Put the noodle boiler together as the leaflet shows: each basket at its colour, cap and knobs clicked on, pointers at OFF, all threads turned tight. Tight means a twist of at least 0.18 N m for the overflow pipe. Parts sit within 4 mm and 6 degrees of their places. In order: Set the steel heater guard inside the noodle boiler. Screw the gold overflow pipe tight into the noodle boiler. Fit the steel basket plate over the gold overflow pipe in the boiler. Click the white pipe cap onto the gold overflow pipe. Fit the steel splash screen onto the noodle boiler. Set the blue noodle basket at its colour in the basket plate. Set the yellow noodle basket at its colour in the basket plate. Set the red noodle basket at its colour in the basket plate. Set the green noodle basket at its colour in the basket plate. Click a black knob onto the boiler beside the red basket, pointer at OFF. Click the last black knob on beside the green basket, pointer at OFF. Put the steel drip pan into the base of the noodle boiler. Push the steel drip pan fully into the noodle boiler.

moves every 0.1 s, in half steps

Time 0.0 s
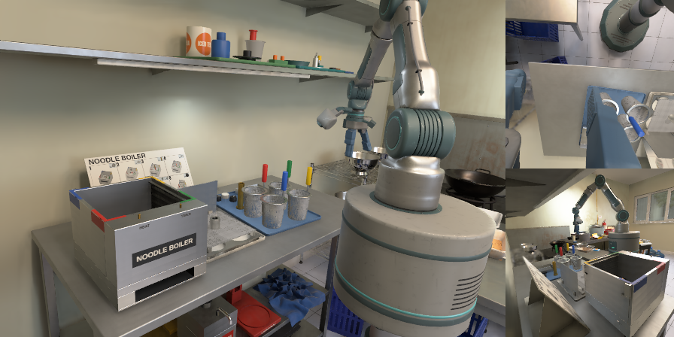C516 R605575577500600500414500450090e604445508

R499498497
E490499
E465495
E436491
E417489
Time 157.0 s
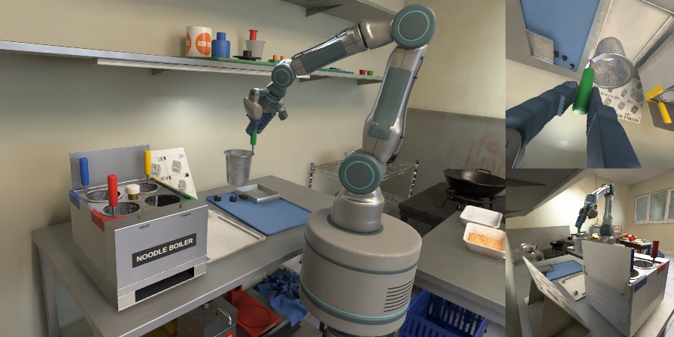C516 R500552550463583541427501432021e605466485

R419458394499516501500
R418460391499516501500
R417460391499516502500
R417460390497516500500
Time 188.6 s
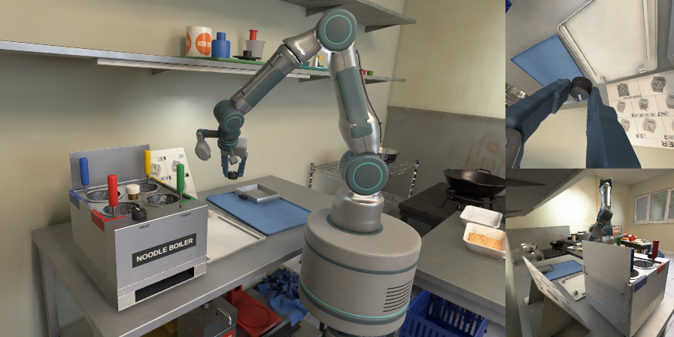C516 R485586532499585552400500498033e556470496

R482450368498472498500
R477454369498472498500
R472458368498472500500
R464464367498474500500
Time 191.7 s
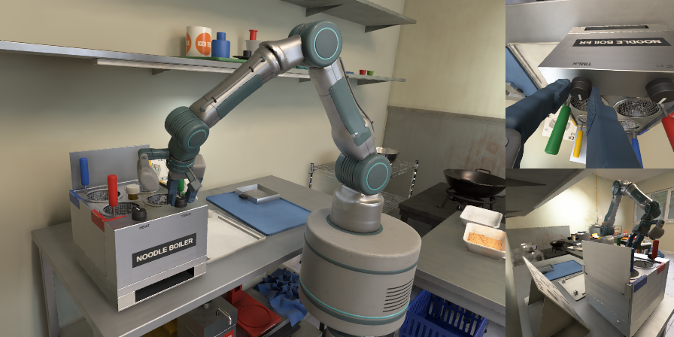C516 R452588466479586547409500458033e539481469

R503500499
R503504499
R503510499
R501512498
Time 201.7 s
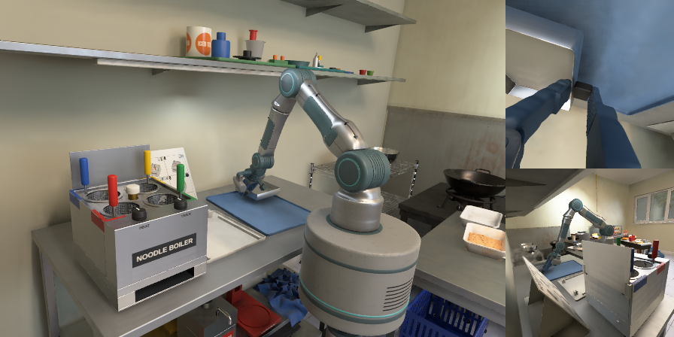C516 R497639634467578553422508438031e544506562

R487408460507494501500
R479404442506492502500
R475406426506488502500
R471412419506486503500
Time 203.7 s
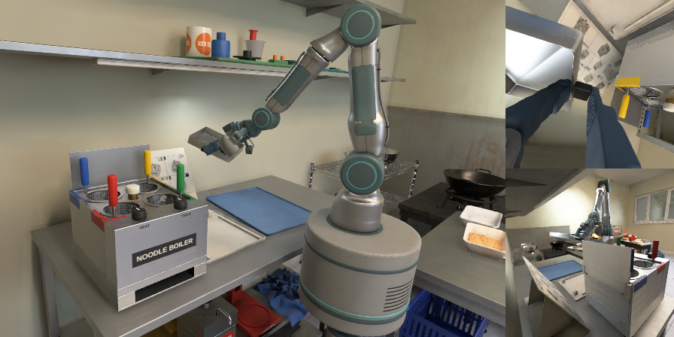C516 R463569540421553531470511405031e575465499

R469442390505474515500
R473444389504474513500
R476444388504474514500
R479444387503474514500
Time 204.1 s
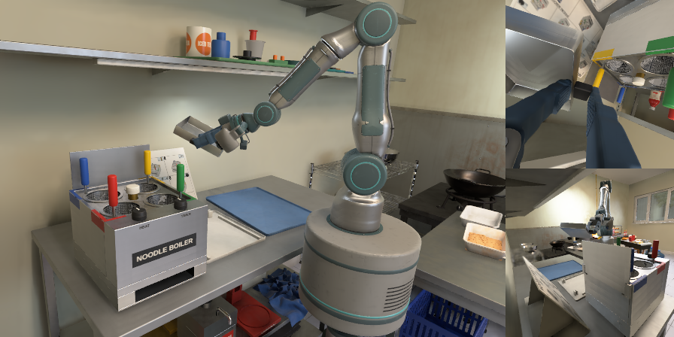C516 R458558517412545518486511402031e582464495

R485448382502474514500
R488452382502474514500
R494456379501472514500
R500458379501472512500
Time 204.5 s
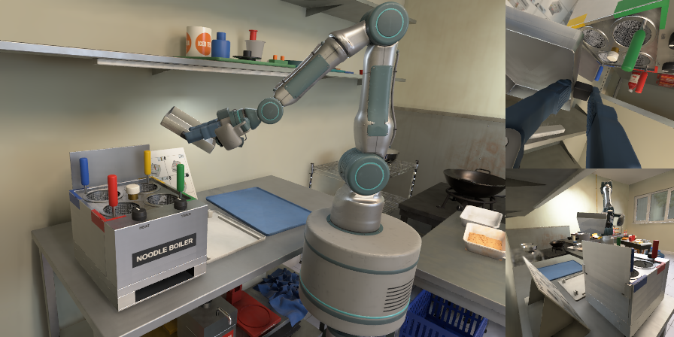C516 R455549493407537502503512401031e587464494

R506464377498472510500
R511468375498472510500
R517474374500472508500
R522480375500472508500
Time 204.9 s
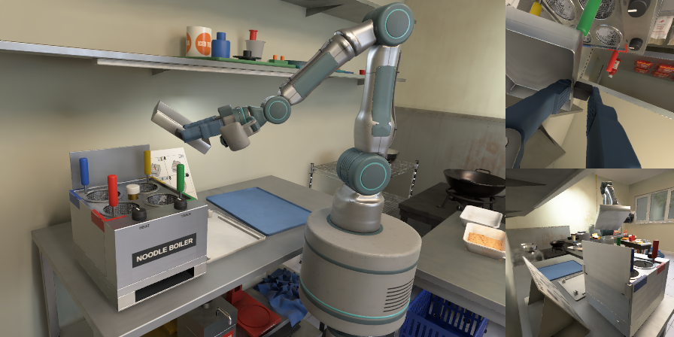C516 R458544468406532484520511403031e590464494

R527488376500472506500
R531498376500470504500
R535510379502470501500
R538522384501472498500
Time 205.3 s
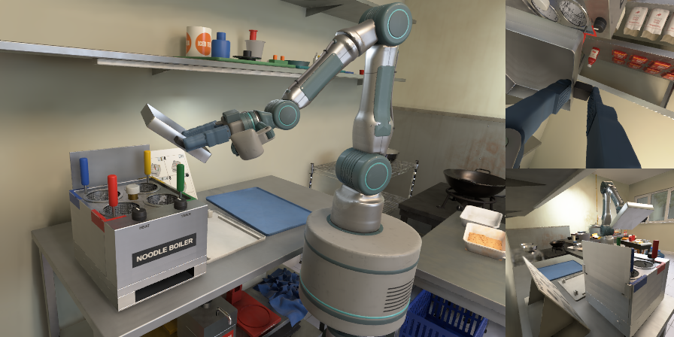C516 R464545443411530466538511408031e589464493

R540538388503474495500
R541552394505474493500
R541566404507476490500
R543576411507478488500
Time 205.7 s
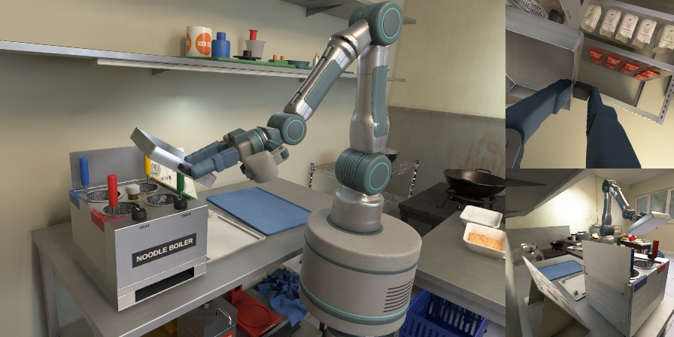C516 R472557422420537454553511416031e581465488

R544586422509480487500
R542594433511482485500
R538602448514486486500
R535610464514490486500
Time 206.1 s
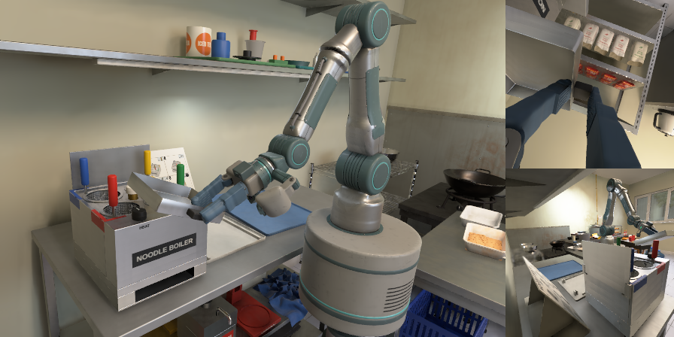C516 R480577410430549448563511423031e569467478

R530616482514492483500
R524618496515494481500
R518618505516498482500
R515618510516500485500
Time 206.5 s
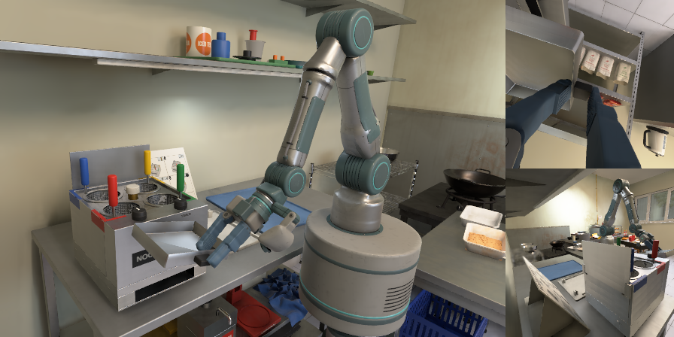C516 R484603409438563452567509426031e555474465

R514620512516500485500
R511612512513500485500
R505568509510500490500
R504522504
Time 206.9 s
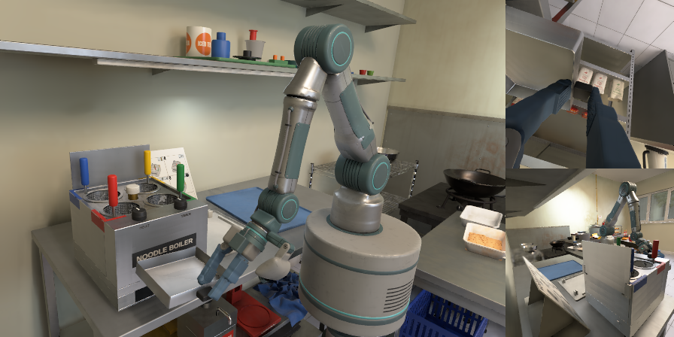C516 R485622410445571457568509427031e542484455

hold
hold
hold
hold
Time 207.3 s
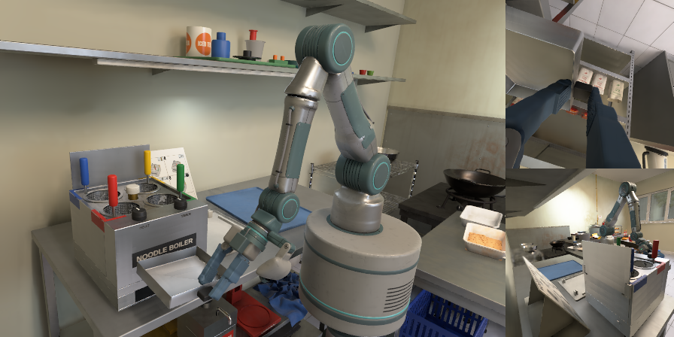C516 R485622410445572457568509427031e542484455

R501496504
R501498504
R500498503500500503500
hold
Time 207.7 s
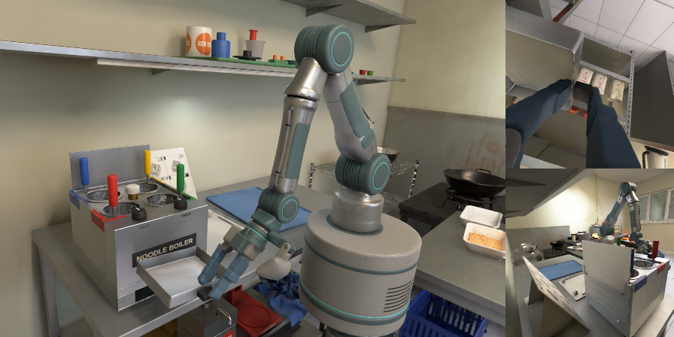C516 R485622410444571457568509427031e542485455

R501496501
hold
R503520503504502499500
R506564506507502493500
R506590506510500490500
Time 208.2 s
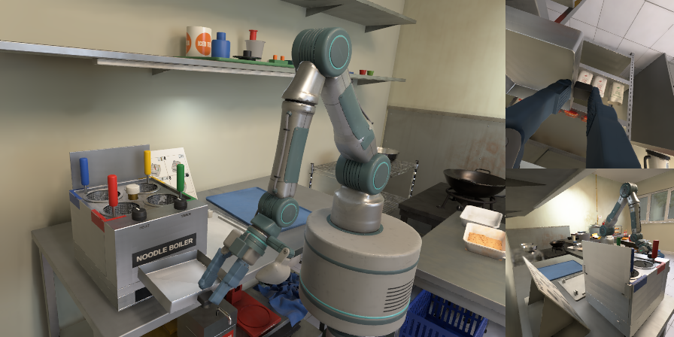C516 R486628411446573459568509427031e539488451

R503584506509500492500
R504560504507500496500
R504536504506500497500
R504518504
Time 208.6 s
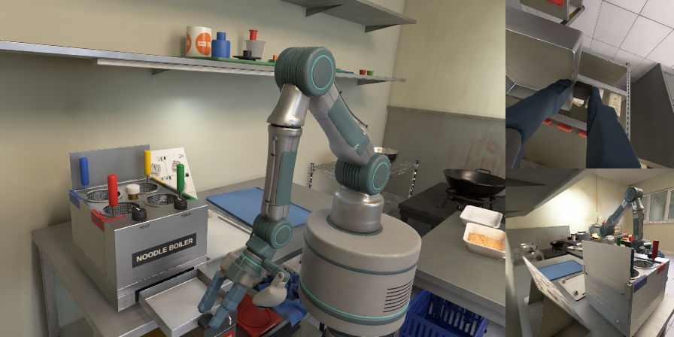C516 R486642411450578463568509427031e531498445

hold
hold
hold
hold
hold
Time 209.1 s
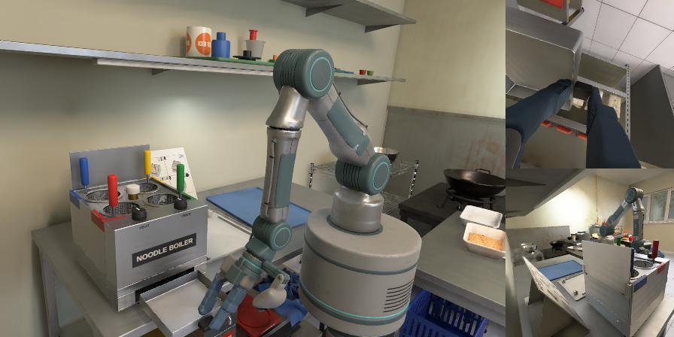C516 R486643412450578463568509427031e530499445

R493496504499506499500
R484496507494514497500
R479494510493516496500
R479496514494514497500
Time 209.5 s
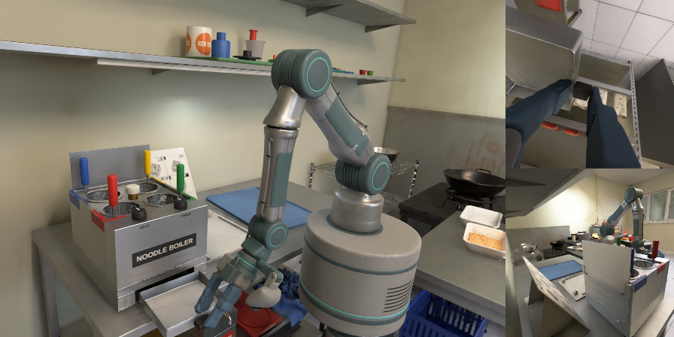C516 R483643413450579464562504421031e529499446

R480496517
R483496518499504502500
R486496517
R489496514
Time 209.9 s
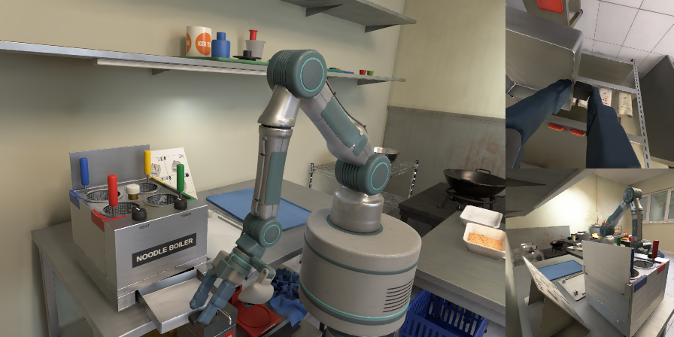C516 R479643416449578464560502420031e527499449

R494496508502500501500
hold
hold
hold
R496496495
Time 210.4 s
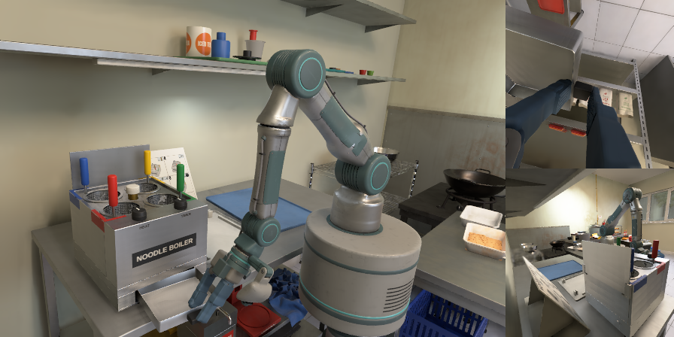C516 R478643417449578464560502420031e526499450

R493496490
R489496491
R490496500502498501500
R491496508502494501500
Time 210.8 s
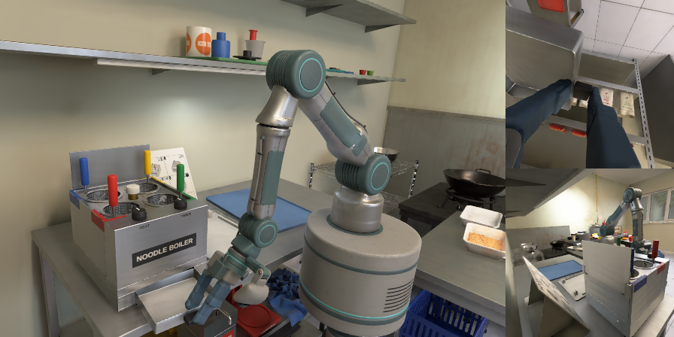C516 R477643416449579465559502419031e526499449

R494496515500492503500
R495496519500490503500
R499496517502490501500
R500496510
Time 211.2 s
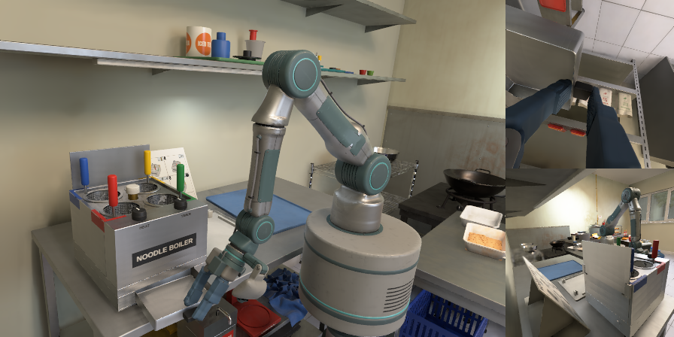C516 R476643419450578462562502422030e524499453

R502496504502496501500
hold
hold
R501496508502496501500
R499496517502492501500
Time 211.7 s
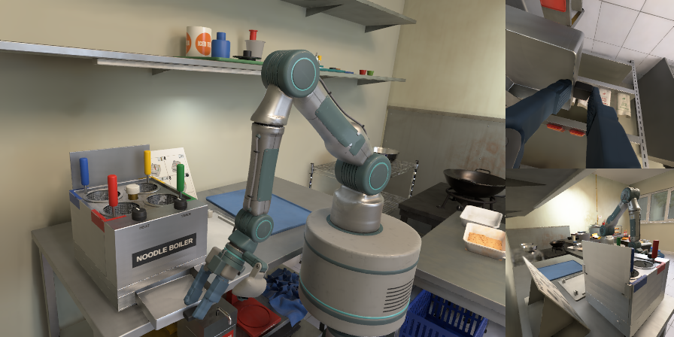C516 R476643420451578462564502423030e523499454

R498498527502490501500
R494498532502490501500
R483498536
R474496539
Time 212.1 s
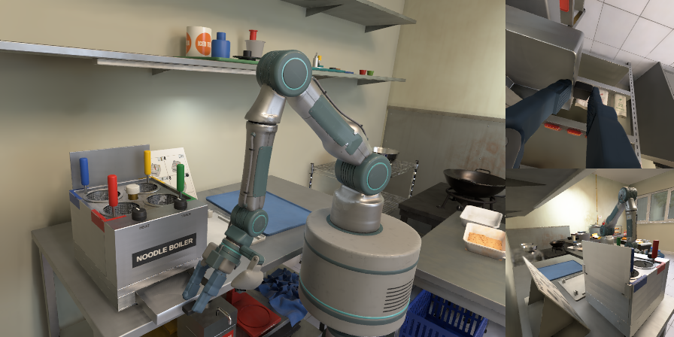C516 R474643426454578459568502427030e520499460

R467496540
R464498543
R467498537
R472498532
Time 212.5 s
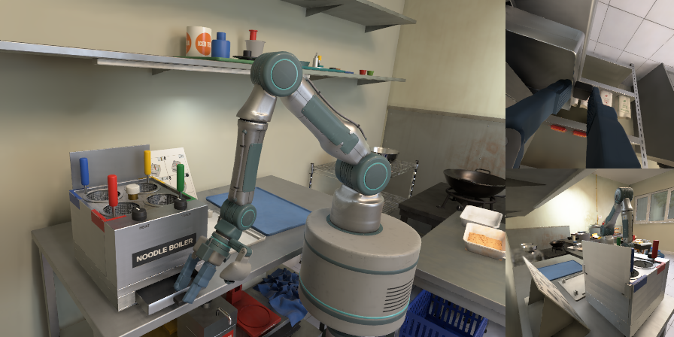C516 R466643434454578458568502427030e516500468

R482498522
R488498516
hold
hold
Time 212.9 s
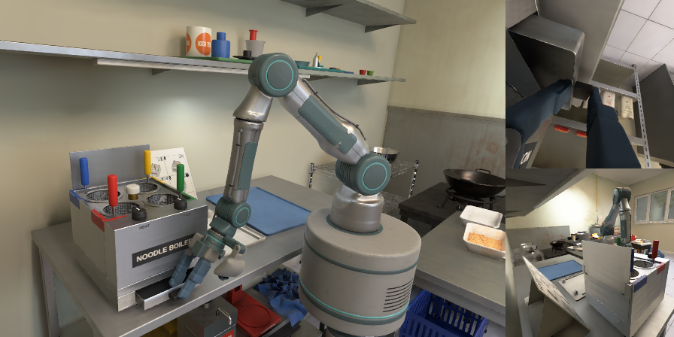C516 R463643438453578459568502427030e515501471

R501498501
hold
R501498501500500500512
hold
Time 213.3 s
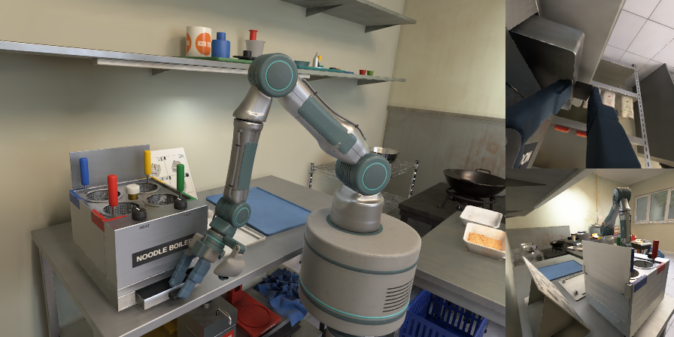C516 R463643438453578458568502427032e514501471

hold
hold
R501496499503500500500
R503496497507502498500
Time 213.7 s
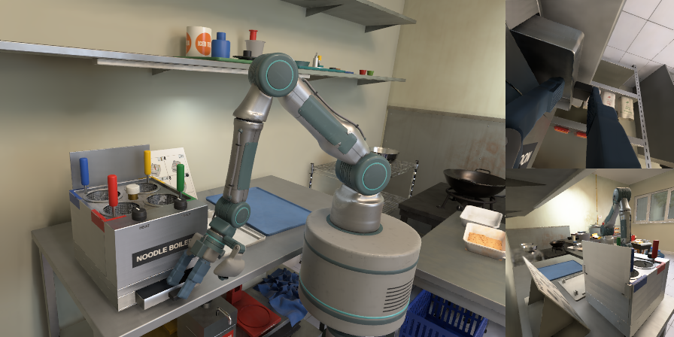C516 R463643438453579460568503427043e515501471

R506496494513504498500
R506498494524506498500
R504496498534508496500
R503494500532508495500
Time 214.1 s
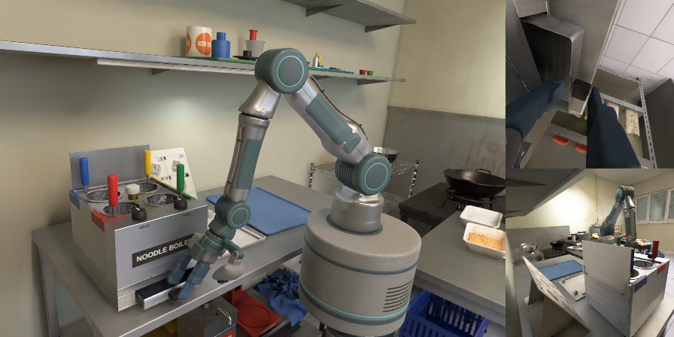C516 R463643437454585476565515425043e519498465

R503494500527506495500
R501496501523504497500
R503496500521504498500
R503496500518504498500
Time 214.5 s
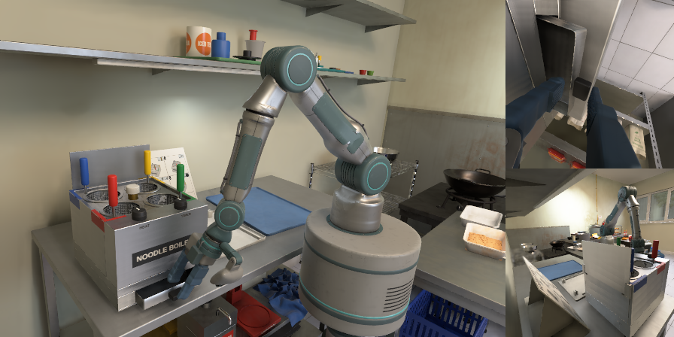C516 R463643437455589492563525426043e523497459

R503494500518504498500
R501496501518504498500
R504496501520506496500
R504496501522506496500
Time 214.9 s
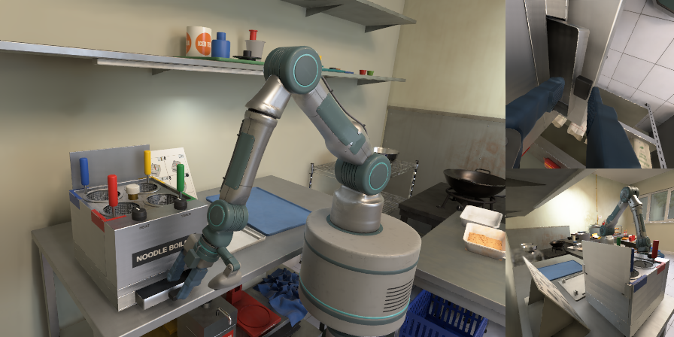C516 R463642437457590505561533428043e525497455

R506496503525506496500
R506496502534508495500
R506494502541510493500
R506496499538508492500
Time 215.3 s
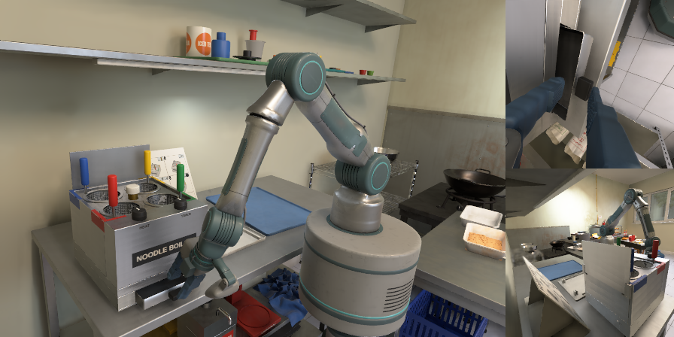C516 R464641437462588529559547435043e526501447

R504500501529506495460
R501506506517504498460
R496510509506502499460
R487508518
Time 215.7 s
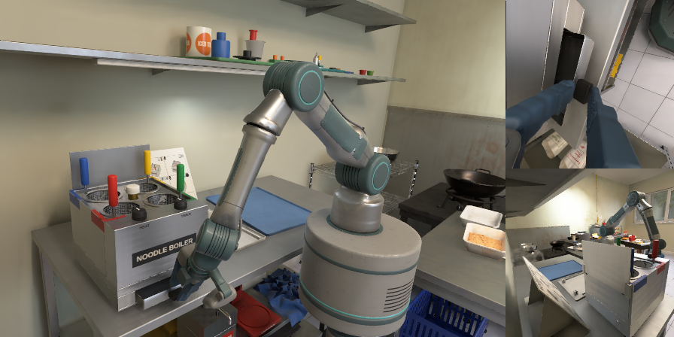C516 R463643438464585538559553438013e525506442

R480502525499500502474
R476498527
R476498527
R478498524
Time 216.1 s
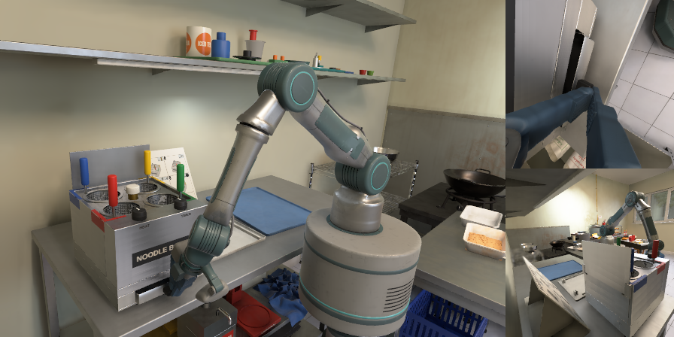C516 R458643443464585538558553438000e522507446

R485498521
R489498515
R492496511
R494496508
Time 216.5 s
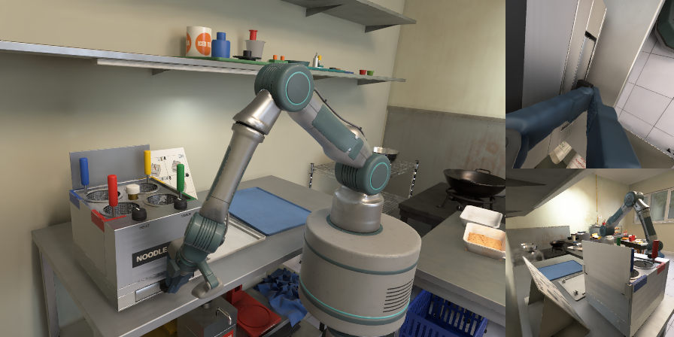C516 R456643446464585538559552438000e520507448

R495498506
hold
hold
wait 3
R504492498
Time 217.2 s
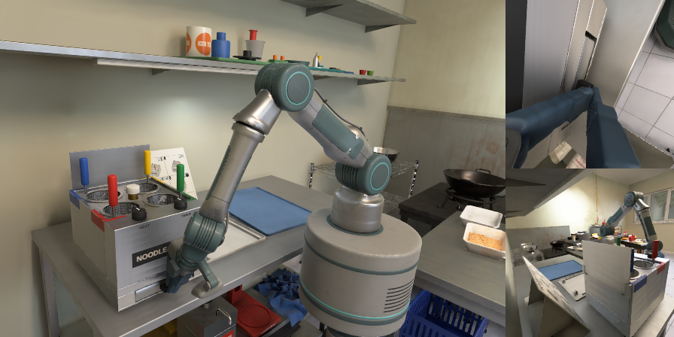C516 R456643446464585538559552438000e520507448

R513488489
R525478476
R534468467497502500540
R531452471492506501540
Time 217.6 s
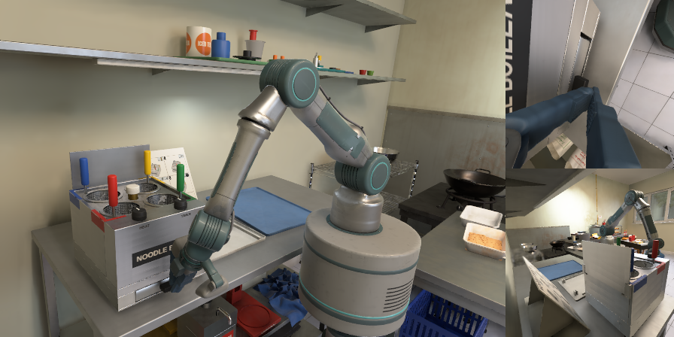C516 R459640442464585538558552437000e524504446

R522436479484510501540
R515412486473518503540
R509392487463526508540
R506378490454534513540
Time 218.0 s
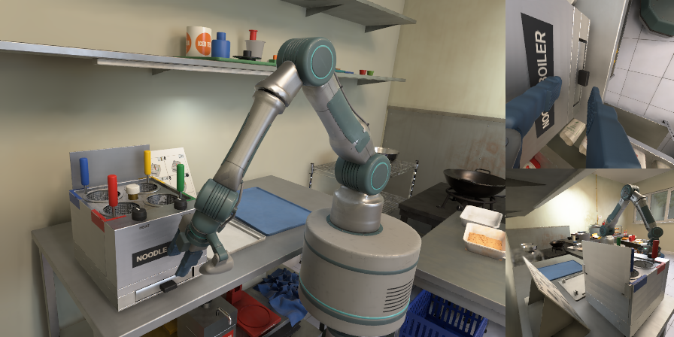C516 R463623438464590526548542423056e534490454

R502372492448536518534
R496368500448538523500
R489368511454536526500
R487380513465528524500
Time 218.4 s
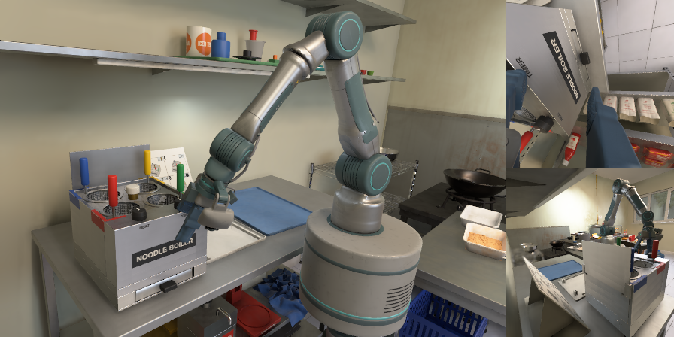C516 R463597436454589504520515403090e551474470

R494402501474520520500
R497422495483516515500
R500438498488512510500
R500456500493506507500
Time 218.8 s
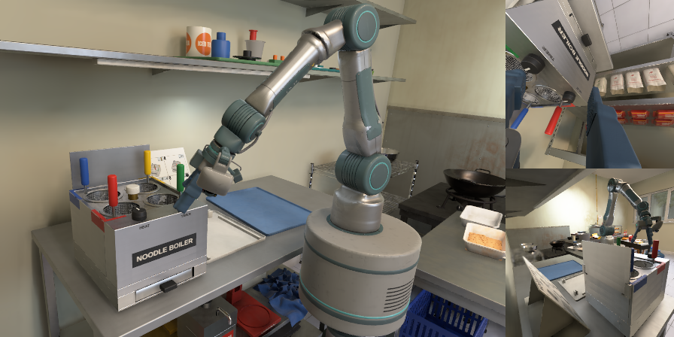C516 R462580436445583497507501400090e563469477

R502470502
R502486500500502502500
R502494500
hold
